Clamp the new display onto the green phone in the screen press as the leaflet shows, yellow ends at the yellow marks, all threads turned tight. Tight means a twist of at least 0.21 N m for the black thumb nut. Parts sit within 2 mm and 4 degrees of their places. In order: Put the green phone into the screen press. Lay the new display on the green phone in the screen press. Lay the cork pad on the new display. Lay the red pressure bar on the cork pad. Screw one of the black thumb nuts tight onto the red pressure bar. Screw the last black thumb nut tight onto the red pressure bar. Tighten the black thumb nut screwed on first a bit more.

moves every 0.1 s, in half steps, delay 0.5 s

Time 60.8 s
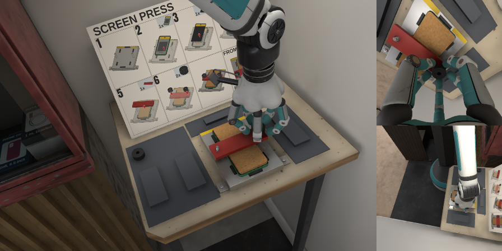C546 R516631371500600500595500532037t500474646i524492646m515521646r484522646l476491646e458499323

R497496497500394500500
R497498497500394500500
R499498498500392500500
R500498497500392500500
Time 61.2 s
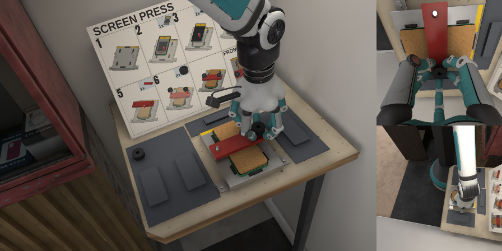C546 R516631371500600500544500590037t500474646i524492646m515521646r484522646l476491646e458499323

R500498497500394500500
R497498497500394500500
R499496498500392500500
R499496498502392499500
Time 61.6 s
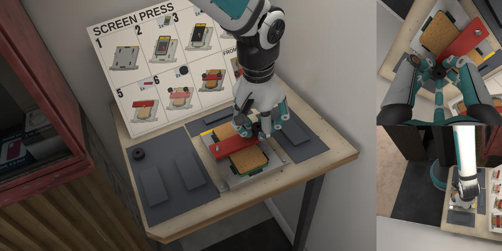C546 R516631371500600500467500594037t500474646i524492646m515521646r484522646l476491646e458499323

R499498498502394499500t500503500i498501500m498498500r502498500l503502500
R499498496500394500500t500504500i497501500m497497500r503496500l504502500
R499498496500412500500t500504500i496501500m497497500l504502500
R499498498500454500500t500504500i496501500m497496500r503496500l505502500
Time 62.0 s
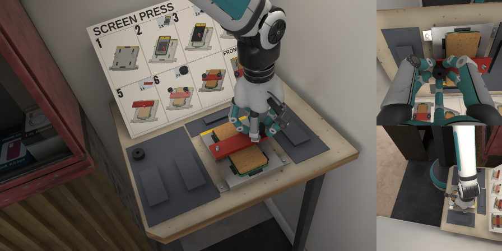C546 R516631371500600500409500543037t500474646i524492646m515521646r484522646l476491646e458499323

Rt500504500i496501500r501499500
Rt500503498i495502497m497495497r504495497l506502497
R499498496t500508495i487504492m492489492r509489492l513504492
R499498496500520500500t500511494i483506490m490485490r511485490l517506490
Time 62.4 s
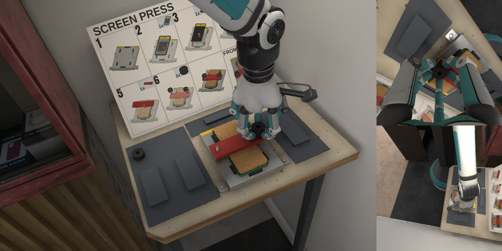C546 R516631371500600500406500467031t500477646i522493646m514519646r486519647l478493647e458499323

R499496496500560500500t500511494m490485490r512486490l517506489
R499496498500594500500t500511494l518505489
R499496498502606499500m489486490
R497496497502608499500i484507490l517504490
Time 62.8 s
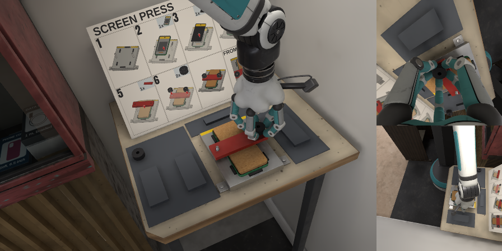C546 R516631371500600500410500456027t500479646i521493646m512517646r487517647l480493647e458499323

R497496497500608500500
R497496497500608500500
R499496498500606500500
R499496498500606500500
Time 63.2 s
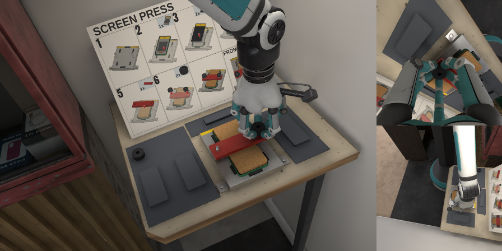C546 R516631371500600500400500503025t500480645i520492645m512516646r488517646l481494646e458499323

R499496498500608500500i484508490
R499496498500608500500
R499496498502608499500
R499496498502608499500
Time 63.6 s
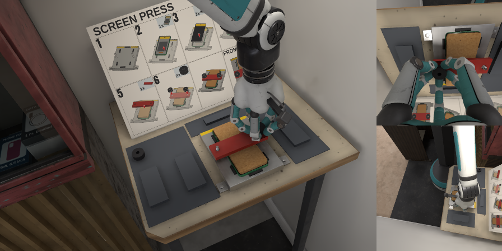C546 R516631371500600500432500574025t500480645i520492645m512516646r488517646l481494646e458499323

R499496498500606500500
R499496498501606502500
R499496498502608499500
R499496498500608500500i485509491l518503490
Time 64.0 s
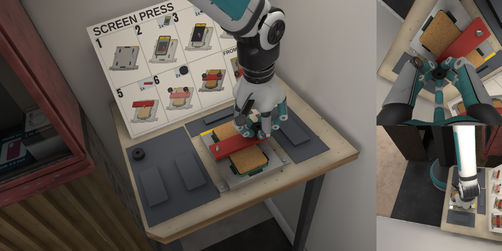C546 R516631371500600500505500600025t500480645i520492645m512516645r488516646l481494646e458499323

R499496498500608500500
R500496497500608500500
R499496498502606499500
R499496498502606499500
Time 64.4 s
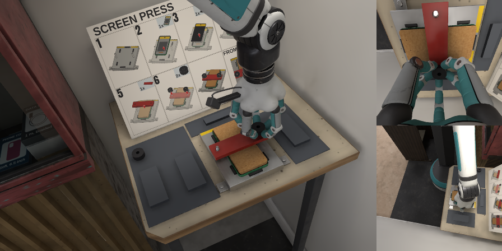C546 R516631371500600500574500567025t500480645i520493645m512516645r487516646l481494646e458499323

R500496497500608500500
R500496497500608500500
R500496497502608499500
R500496497502608499500
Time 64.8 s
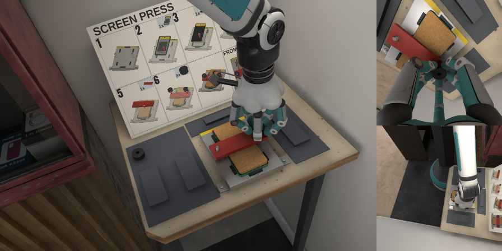C546 R516631371500600499600500494025t500480645i520493645m512516645r487516646l481493646e458499323

R500496497500608500500
R499496498500606500500
R499496498502606499500
R500496497502608499500
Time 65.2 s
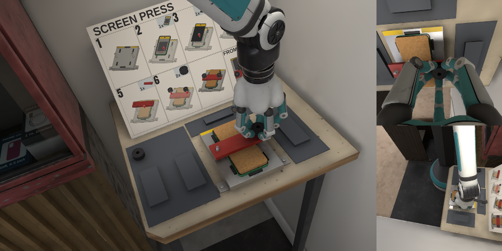C546 R516631371500600500558500418025t500480645i520493645m512517645r487516646l481493646e458499323

R500496497500600500500t500508496i488506493m492489493r509490493l513503493
R500494497500564500500t500503499i496502498m497496498r503496498l505501498
Rt500499500i501500500m501500500r500501500l500499500
hold
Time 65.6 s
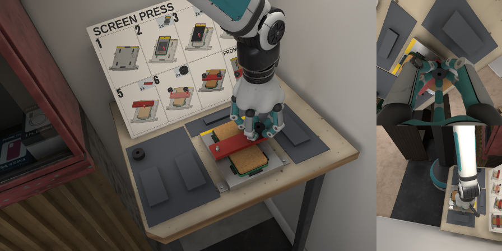C546 R516631371500600500492500400025t500480645i520493645m512517645r487516646l481493646e458499323

R497496497t500499500i501500500m500500499r500500499l500500499
R497498497500500500500m500500499r500500499l500500499
Rt500498499i502500499m501502499r499501499l499499499
hold
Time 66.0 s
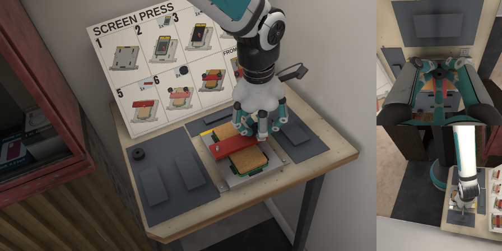C546 R516631371500600500439500421026t500479646i520493645m512517646r486517646l480494646e458499323

Rt500499500i501500500m501501500l499499500
hold
R499498498500492500500t500499501m501501501r500501501l498500501
R499498498500456500500t500498501i501500501r500502501
R497498497500416500500m501501501l498500501
R499496496500398500500t500498501i502500501m501501501
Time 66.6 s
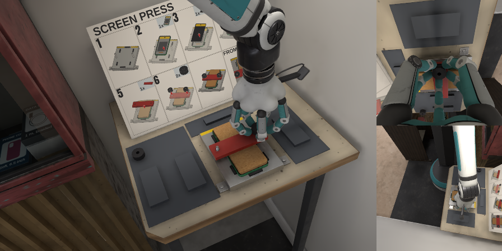C546 R516631371500600500439500421032t500476645i523492645m514520645r485519645l478492646e458499323

R500496497500394500500
R500498497500392500500l499500500
R499498498500392500500
R497498497500394500500
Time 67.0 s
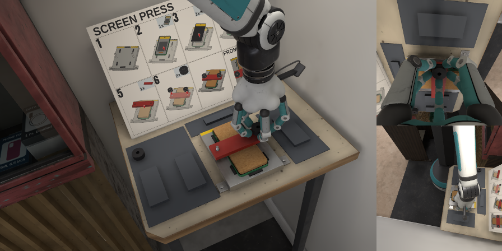C546 R516631371500600500466500406034t500475646i524492646m515520646r485520646l476492647e458499323

R497498497500394500500
R499498498500392500500
R499496498501392502500
R499498498500392500500
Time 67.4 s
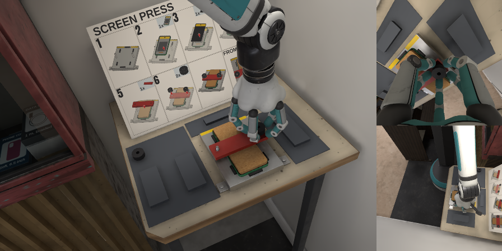C546 R516631371500600500543499410036t500474647i525492647m515521647r485521646l475492647e458499323

R499498496500394500500
R497498497500394500500
R500496497500392500500
R500496497500392500500
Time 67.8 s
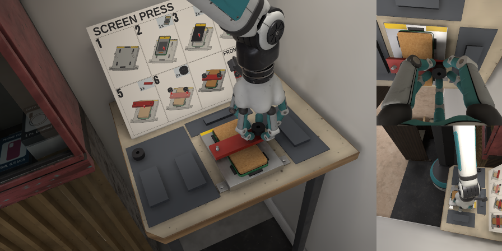C546 R516631371500600500597500477036t500474647i525492647m515521647r485521646l475492647e458499323

R497498497500394500500
R497498497500394500500
R499498498500392500500
R499498498500392500500
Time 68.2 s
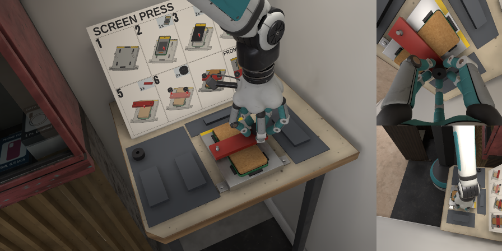C546 R516631371500600500589500545036t500474647i525492647m515521647r485521646l475492647e458499323

R499498498500394500500
R500498497500394500500
R500498497500392500500
R497498497500392500500
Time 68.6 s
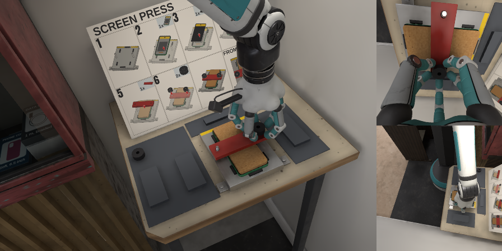C546 R516631371500600500531500595036t500474647i525492647m515521647r485521646l475492647e458499323

R497496497502394499500
R499496498502394499500
R500498497500392500500
R497498497499392498500t500501500i499500500m499499500l501500500
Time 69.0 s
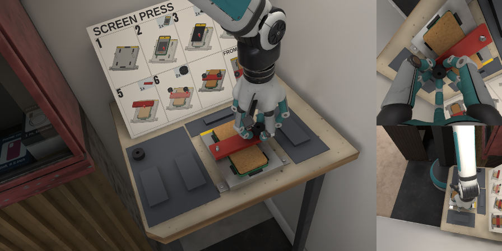C546 R516631371500600500445500584036t500474647i525492647m515521647r485521646l475492647e458499323

R499498498500394500500t500505500i496501500m497496500r502497500l504501500
R499496498500394500500i495501500l505501500
R499498496500420500500t500505500i495501500m497496500r502497500l505502500
R497498497502462499500t500501500i496501500m498497500r503496500l504501500
